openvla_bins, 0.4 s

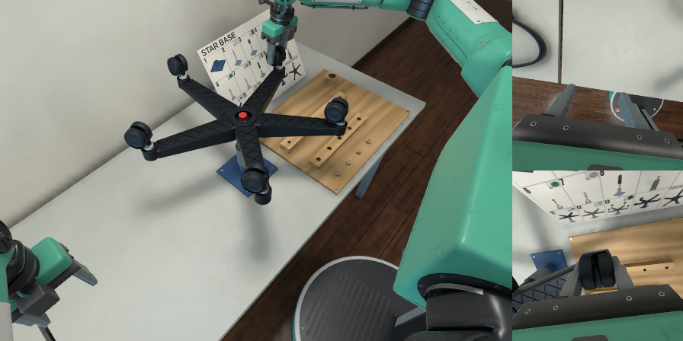R 63 -363 980, -7 60 80, 68 -55 47, 43. L -302 203 488, 4 57 82, 69 -61 39, 72. Base. Camera 843, -3 -57 -82

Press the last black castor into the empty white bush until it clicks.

124 114 98 145 134 124 77 128 127 129 128 128 128 166 128 128 128
